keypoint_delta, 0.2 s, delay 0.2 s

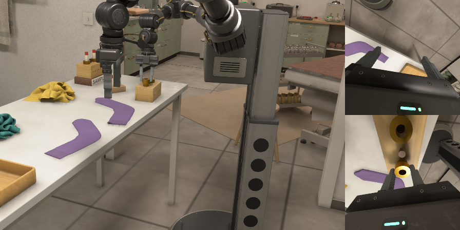R -110 491 1874, -1 98 -21, 100 0 -6, 39. L -161 317 1085, 0 100 0, -7 0 -100, 110. Base. Camera 601, 2 34 94, 100 -5 0

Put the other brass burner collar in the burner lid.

R500517500489501502513501500 L500500500 B500500500
